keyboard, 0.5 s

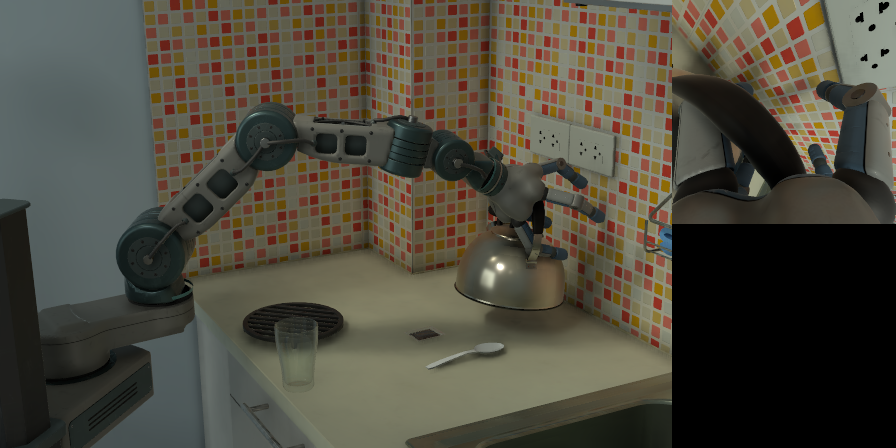R 382 487 1653, 82 50 28, 47 -31 -83, 113, tips 0 -65 158, 68 0 158, 0 67 158, -62 0 158. Camera 1589, -1 28 96, 100 3 0

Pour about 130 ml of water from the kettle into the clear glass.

> r1 s1 z23
